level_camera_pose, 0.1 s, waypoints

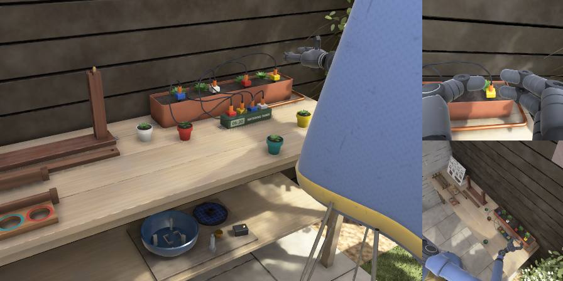R 349 435 1588, -42 13 90, 91 0 42, 23, tips 0 -23 159, 15 22 160, -15 22 160. Base. Camera 687, 1 47 88, 100 -2 0
R587609647458513590591500542023t500500500i500500500m500500500 B500500500

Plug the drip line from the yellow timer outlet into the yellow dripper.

done
